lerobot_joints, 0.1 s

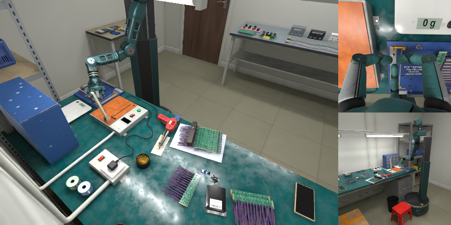R joints 65 16 76 41 -79 95, 329 -357 810, 7 -9 -99, -97 -25 -4, 12, tips 0 -15 136, 12 7 136, -12 7 136. Torso joints 748. Base. Camera 1396 -67 1560, -74 14 -66, 19 98 0
{"j1.pos": 65.0, "j2.pos": 16.0, "j3.pos": 75.6, "j4.pos": 41.3, "j5.pos": -79.3, "j6.pos": 95.2, "grip.pos": 8, "thumb_x.pos": 0.0, "thumb_y.pos": -14.5, "thumb_z.pos": 136.3, "index_x.pos": 12.4, "index_y.pos": 7.2, "index_z.pos": 136.4, "middle_x.pos": -12.4, "middle_y.pos": 7.1, "middle_z.pos": 136.3, "t1.pos": 747.7, "forward.pos": 0.0, "left.pos": 0.0, "turn_left.pos": 0.0}

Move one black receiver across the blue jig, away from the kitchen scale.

{"j1.pos": 64.6, "j2.pos": 20.7, "j3.pos": 65.4, "j4.pos": 40.3, "j5.pos": -80.9, "j6.pos": 94.4, "grip.pos": 8, "thumb_x.pos": 0.0, "thumb_y.pos": -14.5, "thumb_z.pos": 136.4, "index_x.pos": 12.7, "index_y.pos": 7.2, "index_z.pos": 136.6, "middle_x.pos": -12.6, "middle_y.pos": 7.1, "middle_z.pos": 136.5, "t1.pos": 747.7, "forward.pos": -0.3, "left.pos": 0.0, "turn_left.pos": 0.0}
